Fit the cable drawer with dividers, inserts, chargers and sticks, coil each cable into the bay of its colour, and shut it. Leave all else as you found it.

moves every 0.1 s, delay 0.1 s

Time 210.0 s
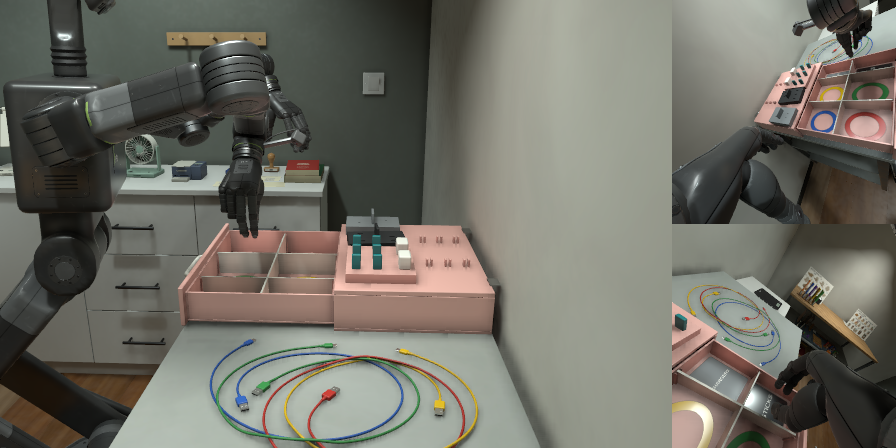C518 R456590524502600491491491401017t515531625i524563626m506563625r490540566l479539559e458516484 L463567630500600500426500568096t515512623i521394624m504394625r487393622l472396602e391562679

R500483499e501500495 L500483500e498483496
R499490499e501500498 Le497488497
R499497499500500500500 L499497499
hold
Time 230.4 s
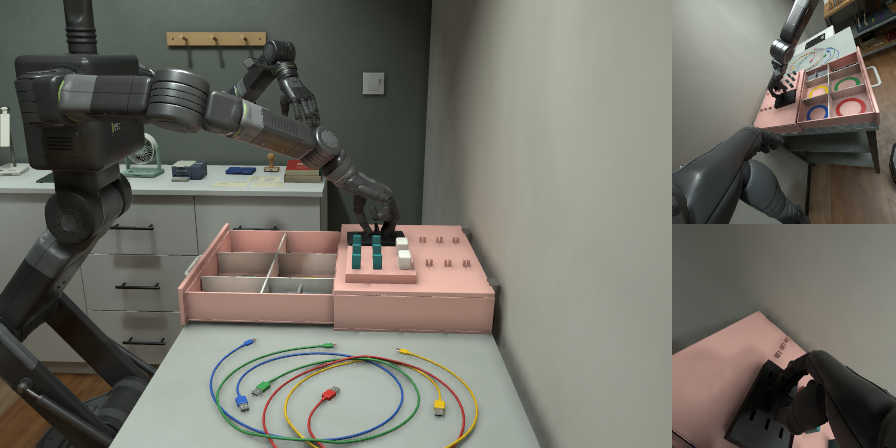C518 R520601554511599501599489505018t515530624i524563625m507563625r490540566l479539560e428528511 L469561650500600500447500585096t515512623i521394624m504394625r487393622l472396602e412556715

Ri500495500m500495500
Rt500503500i500495500m500495500
Rt500503500i500495500m500495500
Rt500503500i500495500m500495500
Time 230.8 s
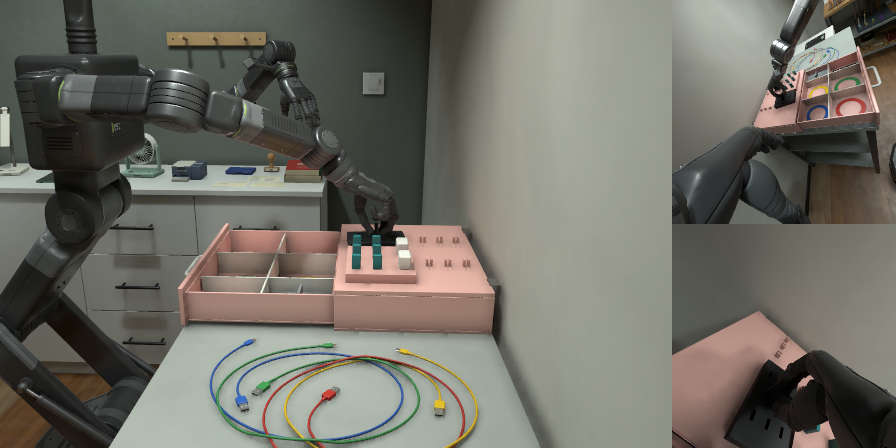C518 R520601554511599501599489505008t515534624i524557626m507558625r490540566l479539560e428528511 L469561650500600500447500585096t515512623i521394624m504394625r487393622l472396602e412556715

Rt500503500i500494500m500495500
Rm500495500
Rt501506498i499497498m499498498r500500499l500500499
Rt502514495i498495497m499496496r500500497l500500497
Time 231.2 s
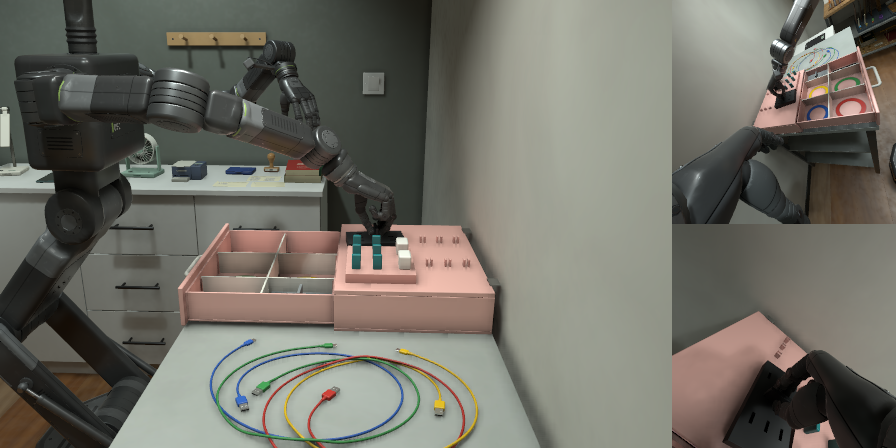C518 R520601554511599501599489505003t515535624i524552626m506553626r490540566l478539560e428528511 L469561650500600500447500585096t515512623i521394624m504394625r487393622l472396602e412556715

Rt502519492i497493496m499494495l501500497
Rt502517493m500492496r500500497
Rt502516494i498491496r500500497l501501498
Rl501500498
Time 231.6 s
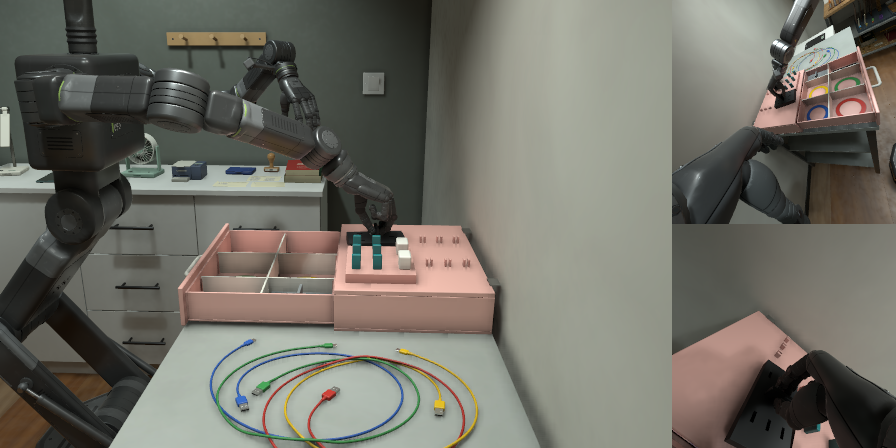C518 R520601554511599501599489505001t515538623i523553625m507554625r490540563l479539557e428528511 L469561650500600500447500585096t515512623i521394624m504394625r487393622l472396602e412556715

Ri498491497r500500497l500500498
Rl500500498
R499498499r500501497l500500498
R499492499
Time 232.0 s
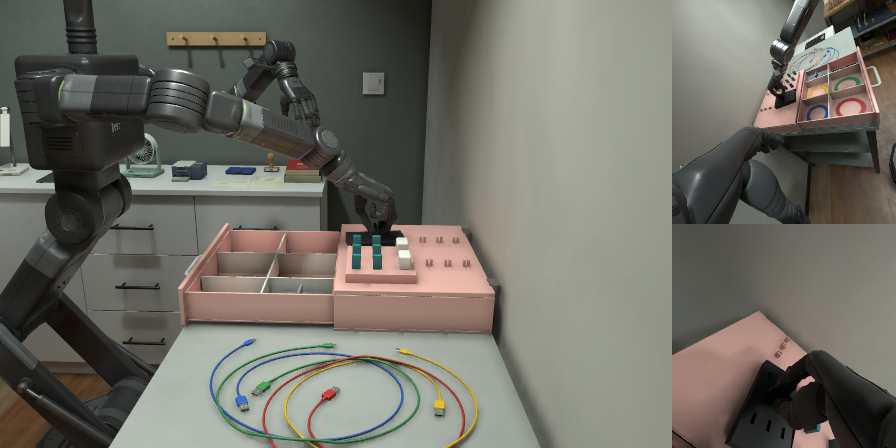C518 R520601554511599501599489505001t515537623i524553625m507554625r490540559l479540554e428528511 L469561650500600500447500585096t515512623i521394624m504394625r487393622l472396602e412556715

R499484499r500501498l500501498
R499470500
R497459499
R487455493r500501499l500501499
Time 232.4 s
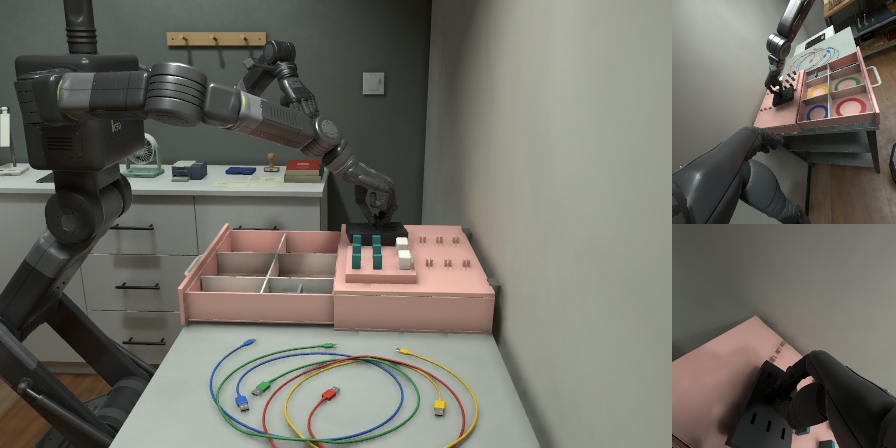C518 R520594554511599501599489505001t515537623i524553625m507554625r490541557l478541552e428525511 L469561650500600500447500585096t515512623i521394624m504394625r487393622l472396602e412556715

R474460486
R461478478501501501500
R453497473501502501500t503516494r499502499e471489461
R449512471501502501500
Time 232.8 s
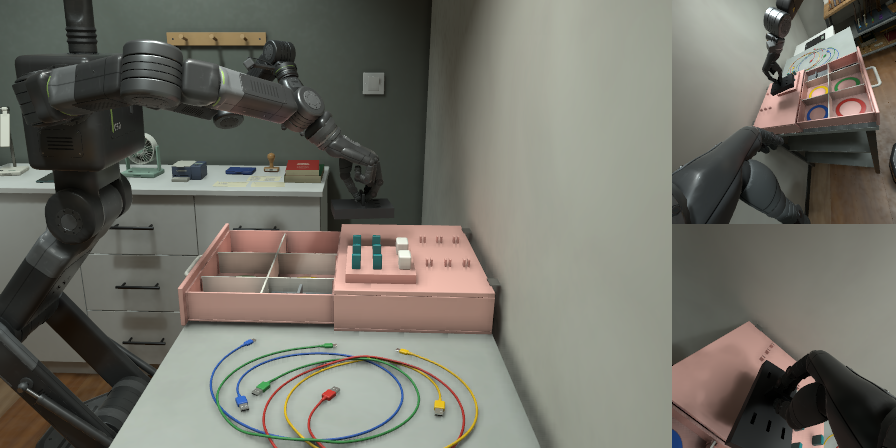C518 R507582547511599501599489503001t515537623i524553625m507554625r490542556l478542551e418515497 L469561650500600500447500585096t515512623i521394624m504394625r487393622l472396602e412556715

R449515471501502500500
R449517472501502500500
R448515472501502500500
R448515472501502501500
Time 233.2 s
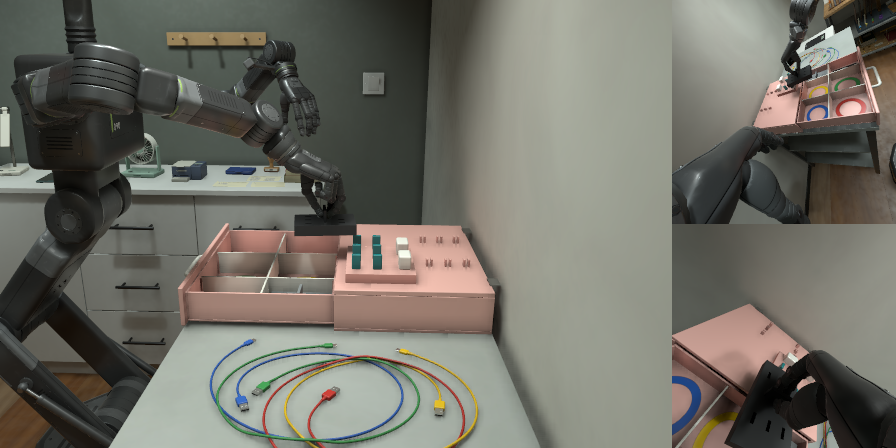C518 R489587537511599502599489501001t515537623i524553625m507554625r490543556l478542551e407517485 L469561650500600500447500585096t515512623i521394624m504394625r487393622l472396602e411556715

R449515472501502501500
R449516473501502501500
R450515473
R450515473501501500500
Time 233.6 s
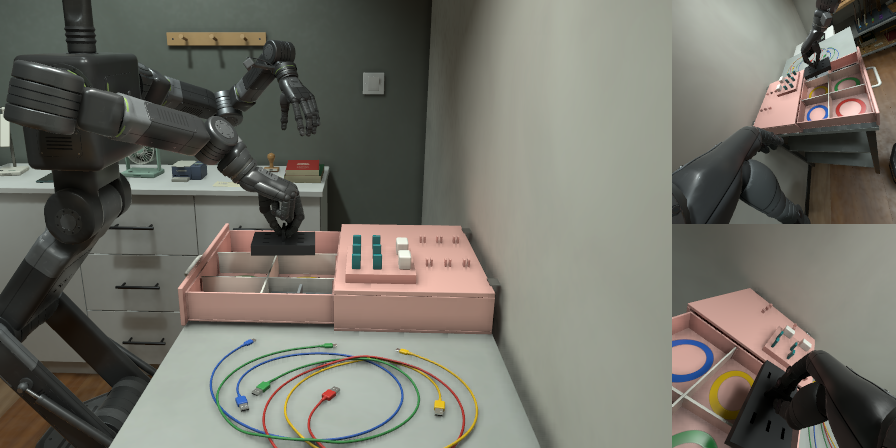C518 R467594525511599503599489498001t515537623i524553625m507554625r490543556l478542551e384524470 L469561650500600500447500585096t515512623i521394624m504394625r487393622l472396602e412556715

R451515473501502500500
R453514475
R459512478501501501500
R471511485501501501500
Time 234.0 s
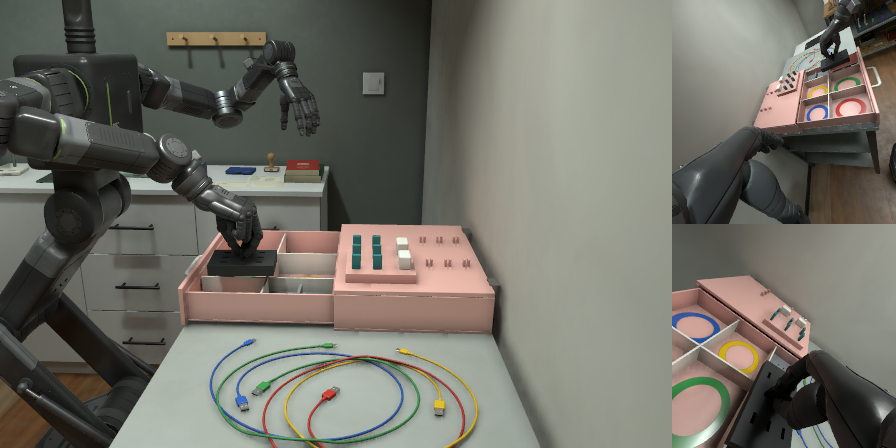C518 R450600516511599504599489496001t515537623i524553625m507554625r490543556l478542551e367529465 L469561650500600500447500585096t515512623i521394624m504394625r487393622l472396602e412556715

R484510492
R494506498
hold
hold
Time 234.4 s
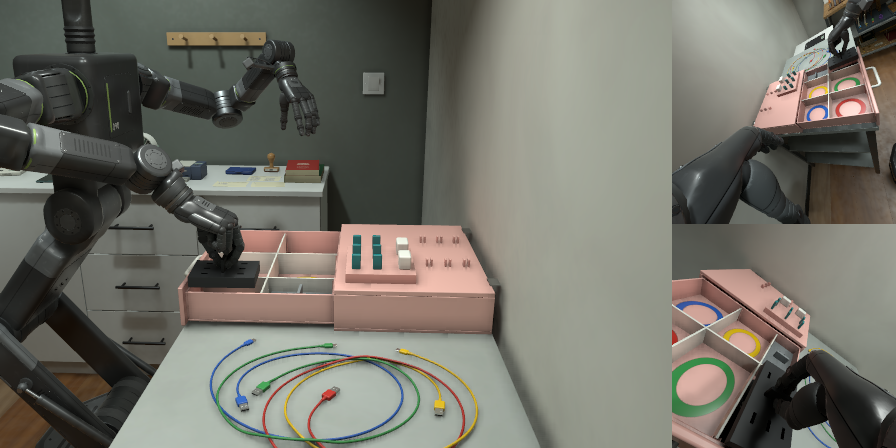C518 R444603513511599505599489495001t515537623i524553625m507554625r490543556l478542551e357532464 L469561650500600500447500585096t515512623i521394624m504394625r487393622l472396602e412556715

hold
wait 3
R501499501
hold
R501499501
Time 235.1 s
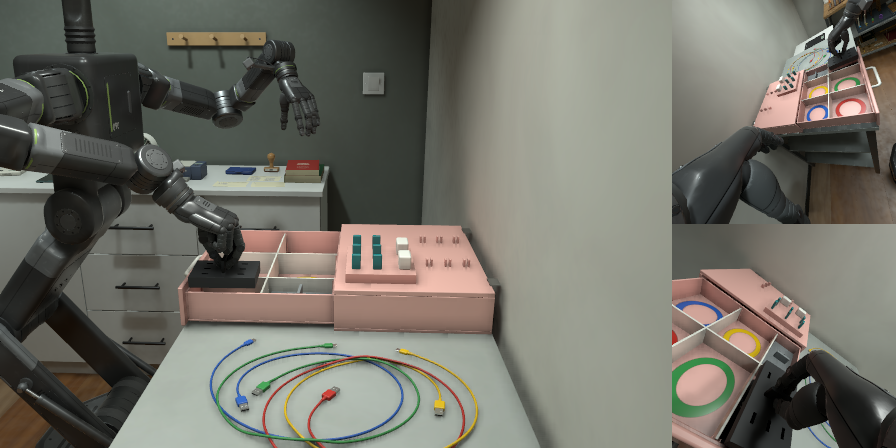C518 R444603513511599505599490495001t515537623i524553625m507554625r490543556l478542551e358532464 L469561650500600500447500585096t515512623i521394624m504394625r487393622l472396602e412556715

hold
hold
hold
R499499501500502499500
R500499502502504498500
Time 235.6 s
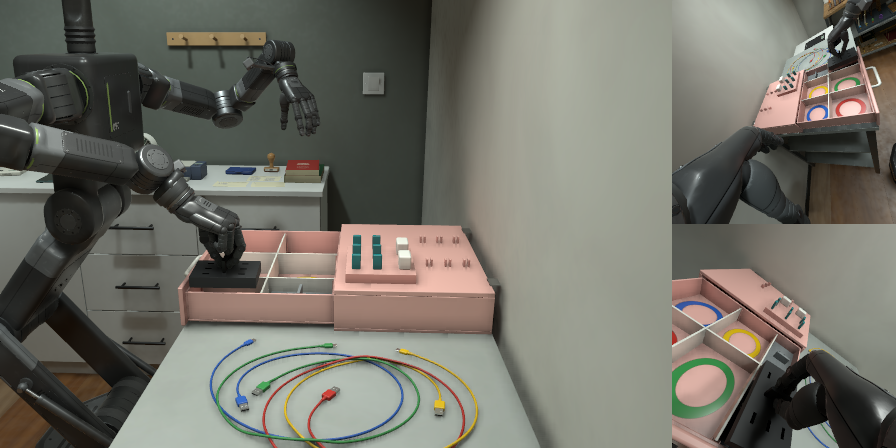C518 R445603513511599505599490495001t515537623i524553625m507554625r490543556l478542551e358532464 L469561650500600500447500585096t515512623i521394624m504394625r487393622l472396602e412556715

R500501502502504498500
R500503501
R499505500500501500500
R499505500
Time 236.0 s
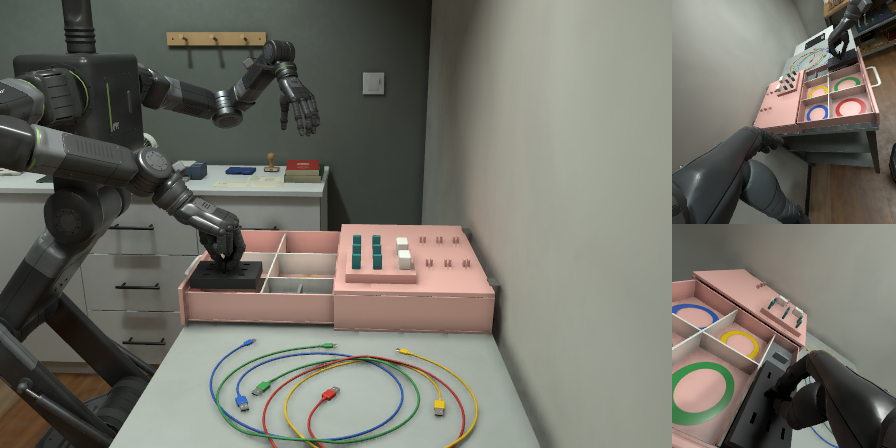C518 R445604514513599506599488490001t515537623i524553625m507554625r490543556l478542551e358532464 L469561650500600500447500585096t515512623i521394624m504394625r487393622l472396602e412556715

R500504500
R500503499
R500501497
R499501497
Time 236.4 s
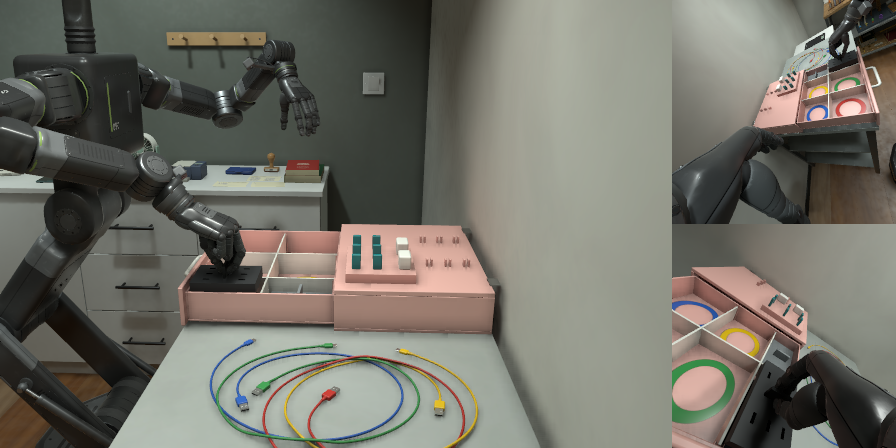C518 R445606513513599506599488490001t515537623i524553625m507554625r490543556l478542551e359532464 L469561650500600500447500585096t515512623i521394624m504394625r487393622l472396602e412556715

R499502499499500500500
R500504500498500500500
R500505501498500500500
R500505502498500500500
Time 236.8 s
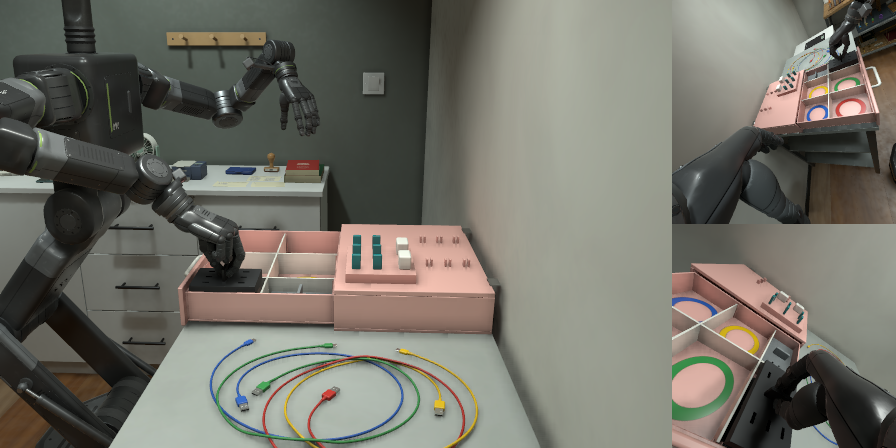C518 R445608512513599505599488490001t515537623i524553625m507554625r490543556l478542551e359532464 L469561650500600500447500585096t515512623i521394624m504394625r487393622l472396602e412556715

R500505501498500500500
R500505501498500500500
R499505501
R499505501499500500500
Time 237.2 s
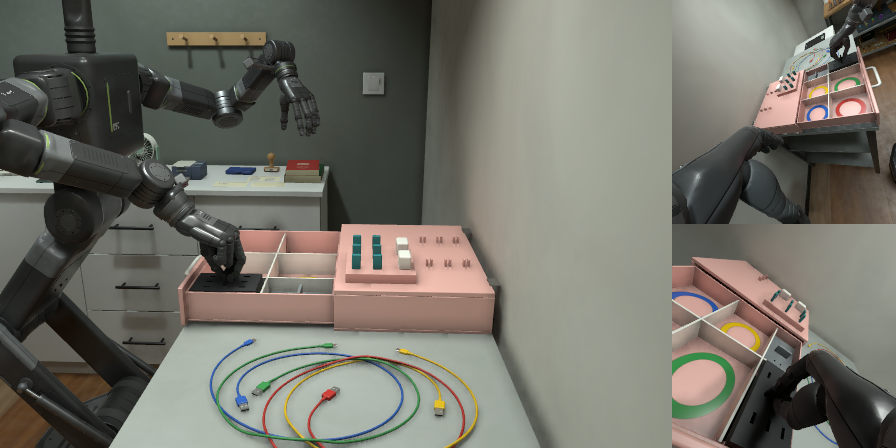C518 R445610513513599502599488490001t515537623i524553625m507554625r490543556l478542551e362532464 L469561650500600500447500585096t515512623i521394624m504394625r487393622l472396602e412556715

R500505501499500500500
R500505501e503503501
R500506501e502505501
R499506501
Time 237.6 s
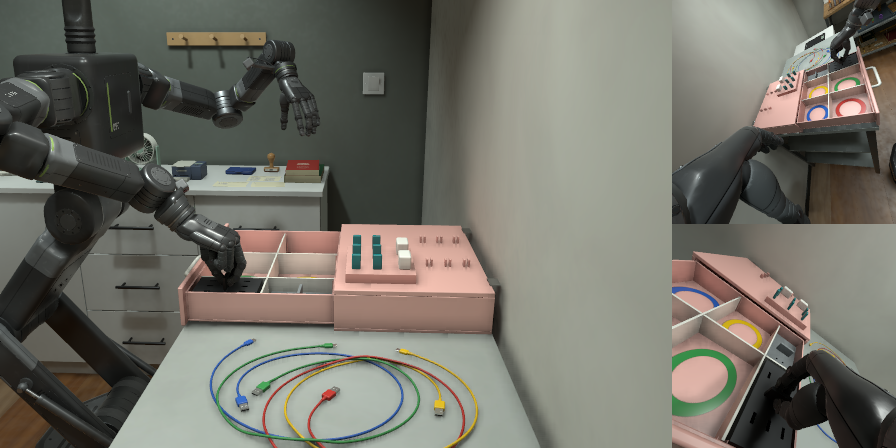C518 R445613513512599501599488490001t515537623i524553625m507554625r490543556l478542551e364533465 L469561650500600500447500585096t515512623i521394624m504394625r487393622l472396602e412556715

R499505501
R500504502e500506501
R501505502e498510500
R500506501e495512500
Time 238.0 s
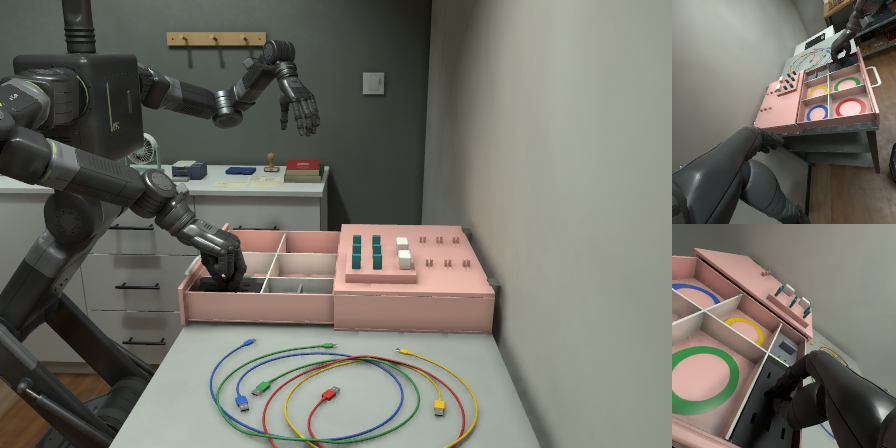C518 R445615513512599501599488491001t515537623i524553625m507554625r490543556l478542551e364536465 L469561650500600500447500585096t515512623i521394624m504394625r487393622l472396602e412556715

R500505499e494511500
R499505500e495512501
R500505502e496513501
R500505501e494514501
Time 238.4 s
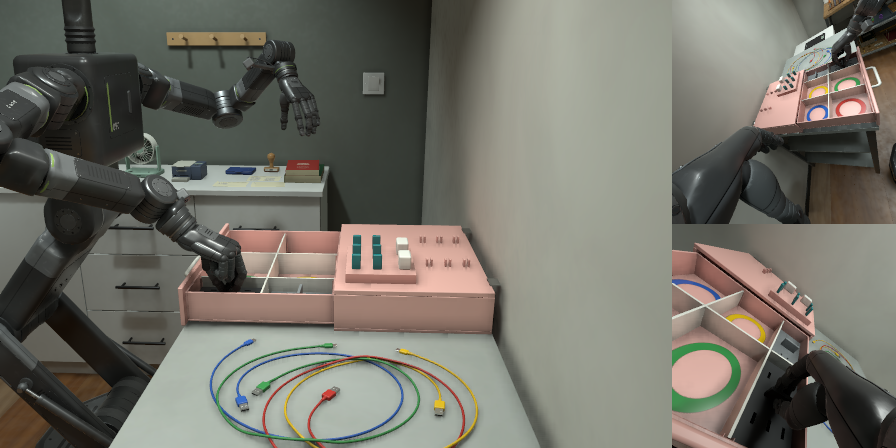C518 R445618513512599501599488491001t515537623i524553625m507554625r490543556l478542551e362539465 L469561650500600500447500585096t515512623i521394624m504394625r487393622l472396602e412556715

R500505499e492514501
R499503498e494509501
hold
hold
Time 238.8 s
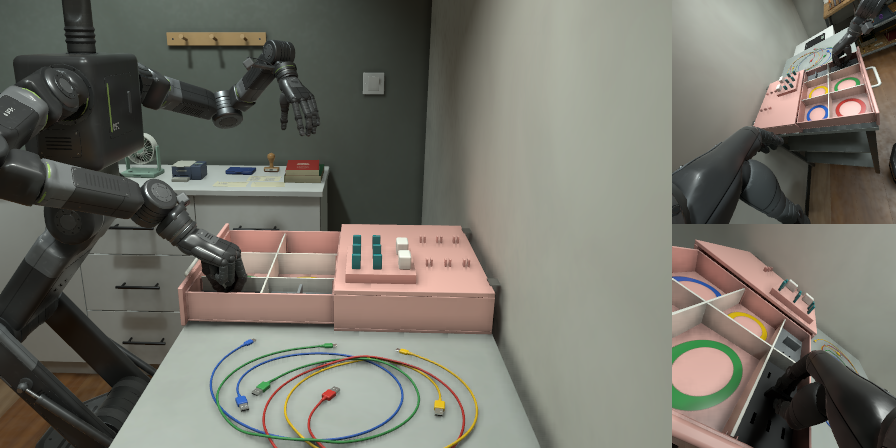C518 R445619513512599501599488491001t515537623i524553625m507554625r490543556l478542551e360544465 L469561650500600500447500585096t515512623i521394624m504394625r487393622l472396602e412556715

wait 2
Rt501508497i499496498m499496498
Rt501500500i500499500m500499500
Rt500499500i500501500m500501500
Rt500499500i500502500m500502500
Rt500499500i500502500m500503500
Rt500498500i500503500m500503500
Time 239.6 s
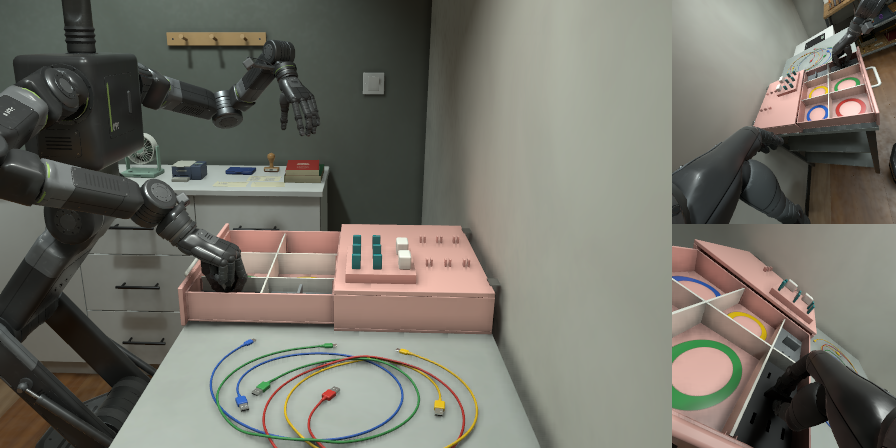C518 R445619513512599501599488491005t515535624i524555626m507555625r490543556l478542551e360544465 L469561650500600500447500585096t515512623i521394624m504394625r487393622l472396602e412556715

Rt500493500i500509500m500508500r500498504l500499503
Rt500494500r500499504
Rt500498501r500498507l501498506
Rl501499503
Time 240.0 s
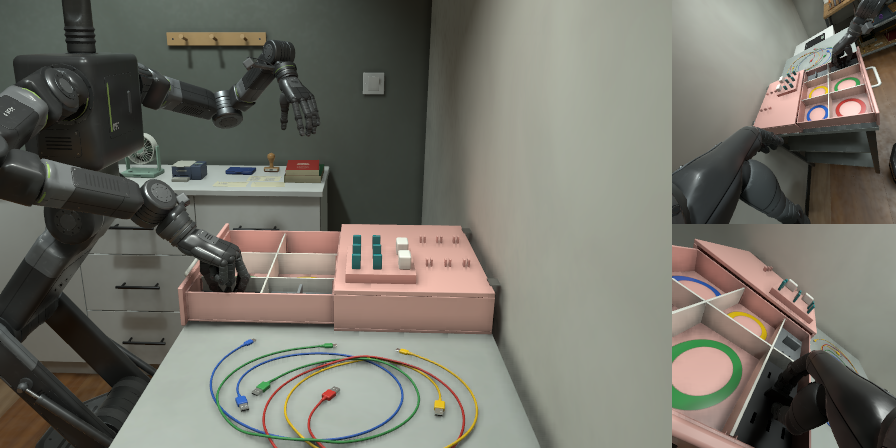C518 R445619513512599501599488490017t515530624i524562626m507562625r490542559l478541553e360544465 L469561650500600500447500585096t515512623i521394624m504394625r487393622l472396602e412556715

R500496501m499500500r500500503l500500503
R500492501r500500502l500500502
R500485500r500500502
R499476500
